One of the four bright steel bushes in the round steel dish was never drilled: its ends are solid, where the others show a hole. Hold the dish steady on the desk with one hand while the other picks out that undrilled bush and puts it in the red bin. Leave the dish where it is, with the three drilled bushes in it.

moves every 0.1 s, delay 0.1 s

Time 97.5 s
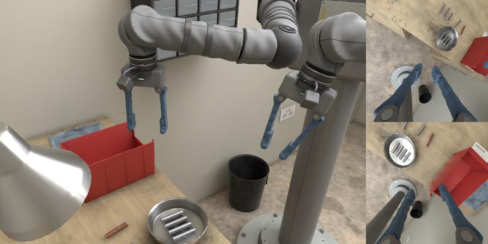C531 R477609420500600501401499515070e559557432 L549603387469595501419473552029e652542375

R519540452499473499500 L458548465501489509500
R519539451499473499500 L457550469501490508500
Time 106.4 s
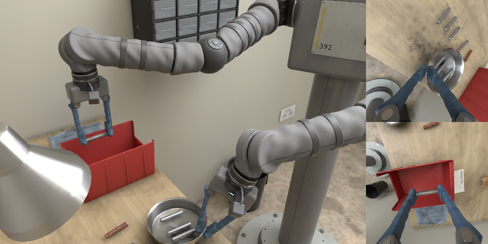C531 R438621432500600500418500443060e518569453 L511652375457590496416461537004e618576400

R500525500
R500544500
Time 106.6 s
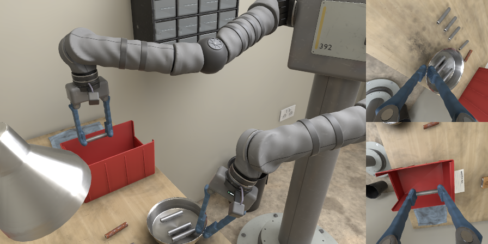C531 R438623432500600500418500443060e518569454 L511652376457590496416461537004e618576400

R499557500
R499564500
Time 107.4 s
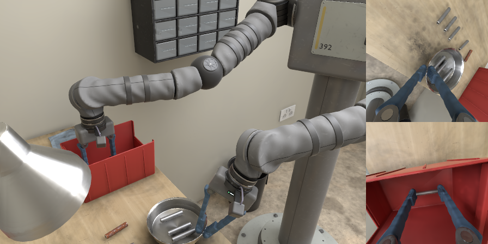C531 R438653432500600500418500443060e517584461 L511652375457590496416461537004e618576400

R500509500500500500518
hold
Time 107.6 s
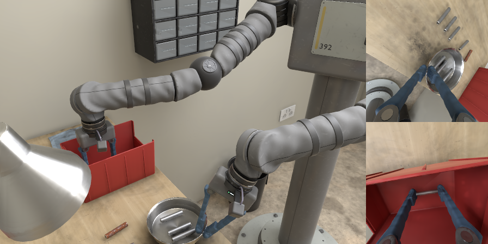C531 R438656432500600500418500443060e516585462 L511652375457590496416461537004e618576400

hold
hold
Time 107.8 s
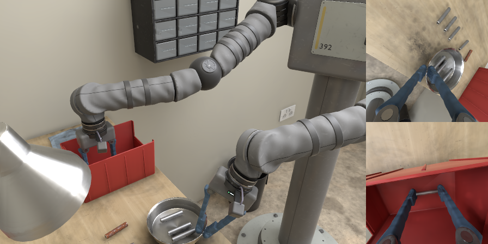C531 R438657432500600500418500443060e516585463 L511652375457590496416461537004e618576400

hold
hold
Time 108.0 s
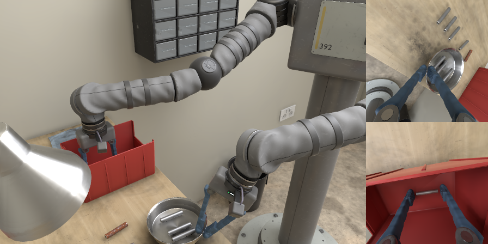C531 R438657432500600500418500443079e516585463 L511652375457590496416461537004e618576400

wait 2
R500489500 L500499500500500500522
R500477500
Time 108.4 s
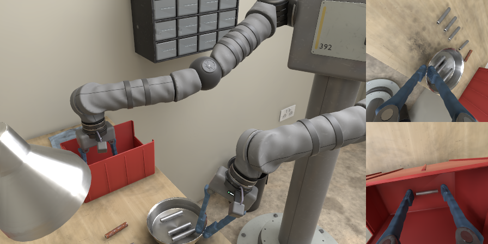C531 R438656432500600500418500443078e516585463 L511652376457590496416461537004e618576400

R500460500
R500447500
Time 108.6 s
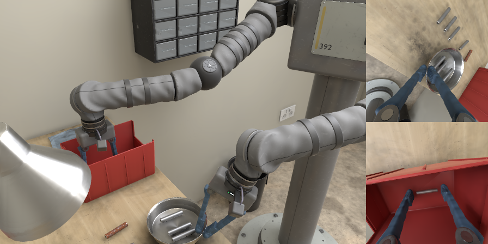C531 R438654432500600500418500443078e516585462 L511652375457590496416461537010e618576400

R500438500 L500501500
R500433500 L501499500
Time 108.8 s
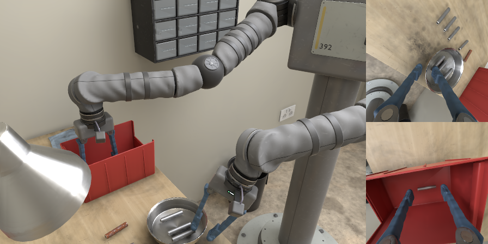C531 R438647432499600500418499443078e518582459 L511652376457590496416461537028e618576400

R500433501 L503492499
R500437501500500499540 L507483497
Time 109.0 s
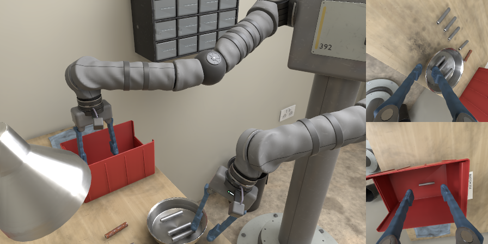C531 R438636432499600500418499443078e518578456 L511652376457590496416461537028e618576400

R501448501500500499540 L513474494
R500460501500500500540 L519469493e527488473
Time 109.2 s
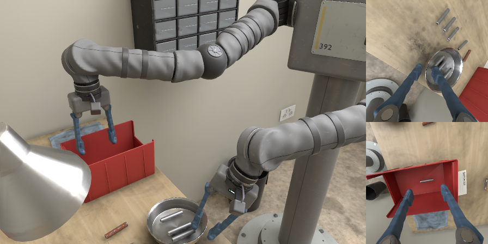C531 R438626432499600500418499443078e518572454 L512650375456590496416461537028e620575398

R500476500500500500540 L525465491
R500488500501500500540 L528464489501500500540
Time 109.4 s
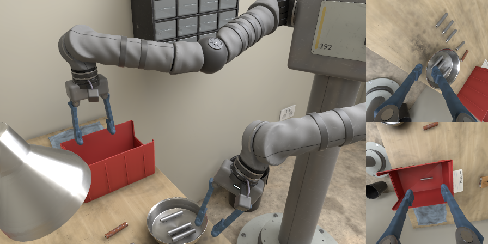C531 R438619432500600499418499443078e518568453 L514645374456590496416461537028e623573394

R500495500501500500535 L526469490501500500540
L521476492501500500540
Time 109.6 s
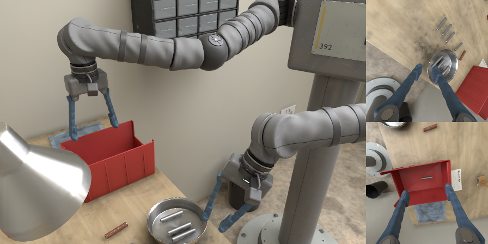C531 R438616432500600499418499443116e518566453 L519640373456590496416461537028e629570389

R500500500500500500500 L513486496500500500540
L507492498500500500540
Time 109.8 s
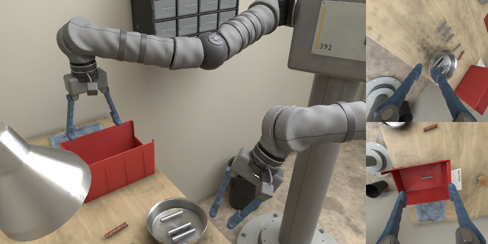C531 R438615432500600500418500443118e518566453 L522635371456590496416460536037e633568385

L503497499500500500540
L501499500500500500540
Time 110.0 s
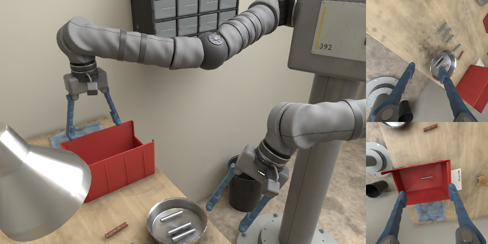C531 R438616432500600500418500443118e518566453 L524634371456590496416460536068e635567384

R500500500 L500500500500500500540
L500500500500500500530
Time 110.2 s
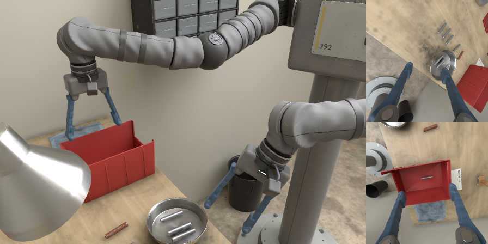C531 R438616432500600500418500443124e518566453 L524633370456590496416460536094e635567384

hold
hold
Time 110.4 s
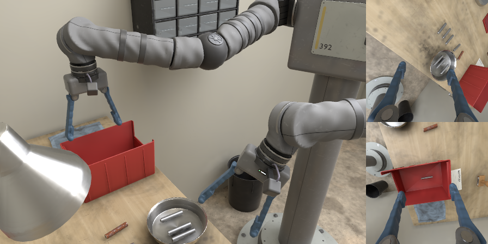C531 R438616432500600500418500443124e518566453 L524633370456590496416460536124e635567384

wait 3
L500501500
hold
hold
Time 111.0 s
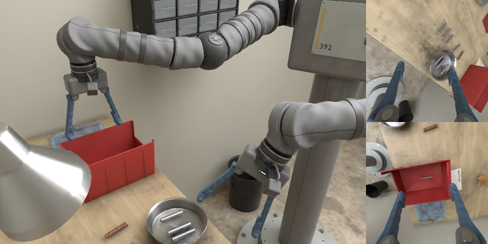C531 R438616432500600500418500443124e518566453 L524633370456590496416460536124e635567384

hold
hold
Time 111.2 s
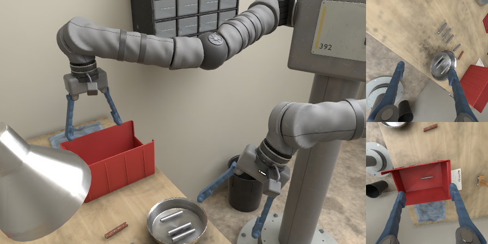C531 R438616432500600500418500443124e518566453 L524634370456590496416460536124e635567384

hold
hold
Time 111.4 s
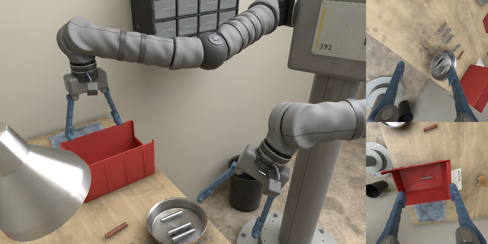C531 R438616432500600500418500443124e518566453 L524634370456590496416460536124e635567384

hold
hold
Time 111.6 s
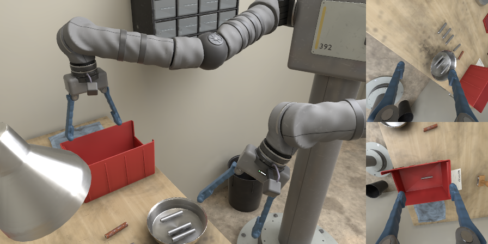C531 R438616432500600500418500443124e518566453 L524634370456590496416460536124e635567384

hold
hold
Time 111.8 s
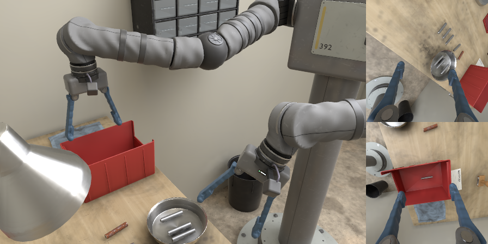C531 R438616432500600500418500443124e518566453 L524634370456590496416460536124e635567384

done
